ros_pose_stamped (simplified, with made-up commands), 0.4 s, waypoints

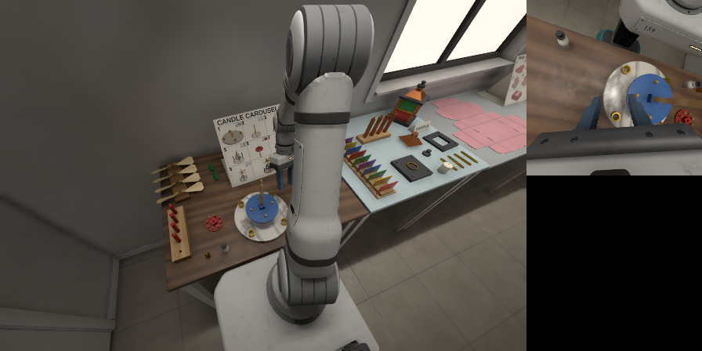R 375 -110 142, -43 11 -90, -30 92 25, 44. Base. Camera -5 123 728, 59 -22 -78, -36 -93 0
pose: {position: {x: 0.3750, y: -0.1099, z: 0.1422}, orientation: {x: 0.176, y: -0.958, z: -0.095, w: 0.206}}
gripper: {position: 0.0442}
base: {forward: 0.0000, left: 0.0000, turn_left: 0.000}

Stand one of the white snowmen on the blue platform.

pose: {position: {x: 0.3169, y: -0.1829, z: 0.1205}, orientation: {x: 0.336, y: -0.933, z: -0.119, w: 0.035}}
